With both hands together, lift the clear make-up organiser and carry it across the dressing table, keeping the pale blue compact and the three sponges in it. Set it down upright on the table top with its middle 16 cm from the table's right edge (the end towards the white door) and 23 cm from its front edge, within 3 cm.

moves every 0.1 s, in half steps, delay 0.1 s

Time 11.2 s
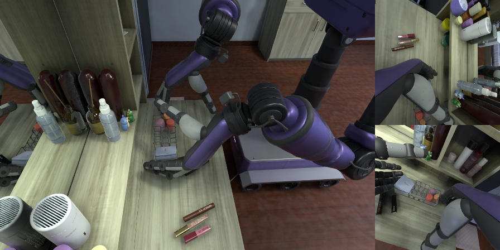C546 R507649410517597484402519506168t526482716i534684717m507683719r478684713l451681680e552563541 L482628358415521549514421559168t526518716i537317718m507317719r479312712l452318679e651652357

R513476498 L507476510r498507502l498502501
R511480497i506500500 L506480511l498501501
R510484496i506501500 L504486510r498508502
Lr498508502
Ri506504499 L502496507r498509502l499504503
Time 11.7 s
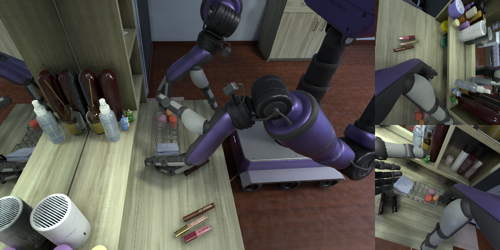C546 R509645411517597484402518507168t526481716i536680719m507683719r478684713l451681680e551561542 L484624359415521548514421560168t526519716i537317718m507317719r479313712l451317679e650652357

hold
Lr497509503l499504502
Lr497509503l499502501
R508494494 L500496508
R511484497i506498501 L504486513
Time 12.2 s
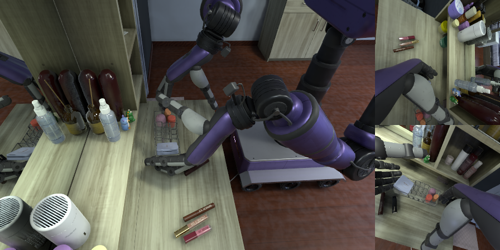C546 R509645411517597484402519507168t526481716i536684718m507683719r478684713l451681680e551561542 L484624359415521549515421560168t526519716i537317718m507317719r478315713l450320680e650652356

R514472505 L507474521r498509502e476496505
R514462520e489488526 L508462535l500501500
R512458534497494500500i506497501e485486541 L503460551508502500500
R499470552499494499500e484494557 L491470569l499500500
R489490565e485508567 L478490582l499498499
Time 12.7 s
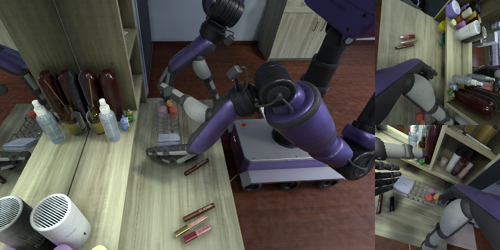C546 R510638418516597483402517509168t526481716i537683718m507683719r478684713l451681680e549558547 L485617365415521549514421560168t526519716i537317718m507317719r478316713l451320680e647651356

R480518564e489522562 L470518582l499500500
R477538553499494496500e495532551 L468538570509504503500l500503501
R483548531e500538531 L477550547r497510502
R492546511i505498501e503534511 L486548528l502510505
R499534501 L495538517l500504502
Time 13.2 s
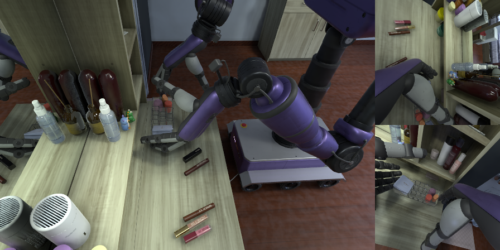C546 R504646432517597483402519509168t526481716i537683718m507683719r478684713l451681680e546561562 L477624380416521550516422560168t526519716i537317718m507317719r478316712l451320680e643653365

R501524496 L499526513l502512506
R504514493 L500516511r498508503
R506508491i505497501 L502510510l500507504
R507500490 Lr498505502l499508504
hold
